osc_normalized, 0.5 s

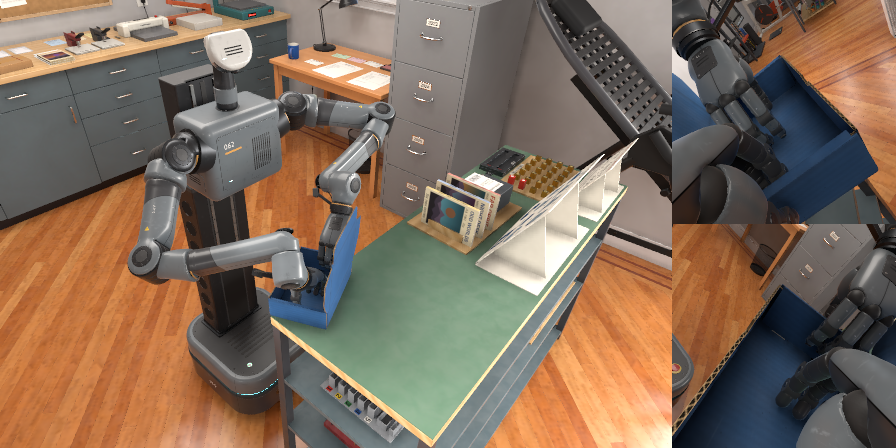R 504 -149 878, 1 1 -100, -31 95 1, 63, tips 17 6 123, 27 85 125, 6 85 124, -16 87 121. L 449 2 896, 0 0 -100, -43 90 0, 10, tips 17 -45 122, 26 -70 124, 6 -72 123, -15 -72 120. Base. Camera 1149 -772 1786, -53 61 -59, 75 67 1

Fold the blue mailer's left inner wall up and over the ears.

[-0.005, 0.001, 0.013, 0.001, 0.004, -0.016, -0.26, 0.000, 0.000, 0.000, 0.000, 0.000, 0.000, 0.000, 0.000, 0.000, 0.000, 0.000, 0.000, 0.000, 0.000, 0.000, 0.000, 0.000, 0.000, 1.00, -0.002, -0.008, 0.004, -0.002, 0.007, 0.002, 0.000, 0.006, 0.003, 0.001, 0.008, -0.003, 0.000, 0.000, 0.000]
